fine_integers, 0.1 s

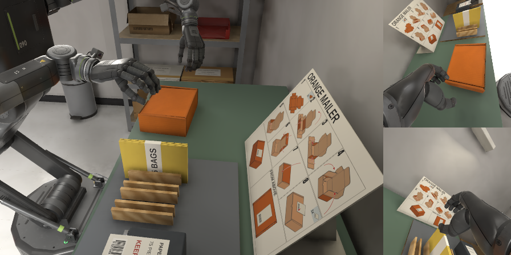R 531 -249 1046, 70 -11 -71, 70 -10 71, 45, tips 15 18 124, 21 77 125, 4 78 125, -12 78 122, -28 80 109. L 573 140 976, -25 -2 -97, -54 83 13, 55, tips 15 -13 125, 21 -83 125, 4 -84 125, -13 -83 121, -27 -84 109. Base. Camera 702 -861 1370, -8 82 -56, 99 10 1
53080,-24941,104618,18609,16118,6624,4463,1512,1783,12445,2073,7704,12529,409,7790,12494,-1207,7819,12181,-2752,8034,10926,57303,13951,97603,8422,-27667,-837,5486,1502,-1321,12460,2090,-8260,12549,401,-8354,12526,-1269,-8273,12142,-2711,-8433,10936,0,0,0

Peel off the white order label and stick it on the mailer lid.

52610,-31256,104720,18178,15042,7122,3737,1508,2242,12394,2081,7454,12528,406,7784,12495,-1209,7649,12180,-2757,7843,10927,56117,13623,98197,5883,-29277,-2575,4984,1503,-1858,12403,2091,-7881,12549,399,-8186,12525,-1270,-8034,12142,-2715,-8189,10938,4,17,-3
